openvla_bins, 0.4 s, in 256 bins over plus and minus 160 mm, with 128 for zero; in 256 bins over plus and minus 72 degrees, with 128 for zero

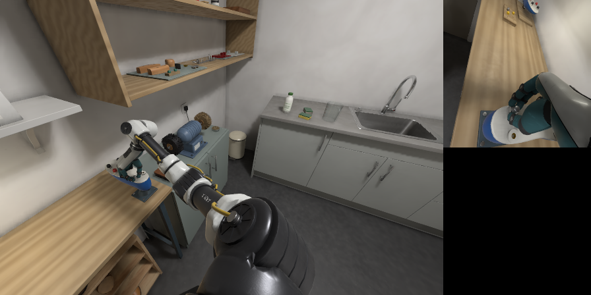R -380 129 680, 0 81 59, -79 36 -49, 10, tips 15 33 124, 24 56 125, 6 59 126, -10 40 64, -21 40 58. Base. Camera 1535, 1 -80 -60

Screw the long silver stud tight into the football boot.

128 128 128 128 188 172 0 128 129 127 128 127 127 128 127 128 128 128 125 129 128 127 128 128 128
